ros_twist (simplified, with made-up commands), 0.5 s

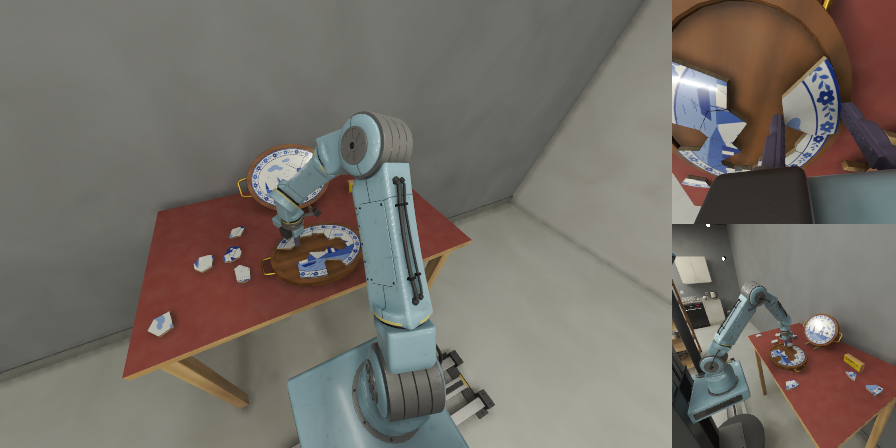R 532 76 50, 0 0 -100, 87 50 0, 56. Base. Camera 15 152 625, 66 -29 -69, -40 -92 0

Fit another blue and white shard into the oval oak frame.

twist: {linear: {x: 0.003, y: 0.000, z: -0.017}, angular: {x: 0.00, y: 0.00, z: 0.02}}
gripper: {position: 0.054}
cmd_vel: {linear: {x: 0.000, y: 0.000}, angular: {z: 0.000}}
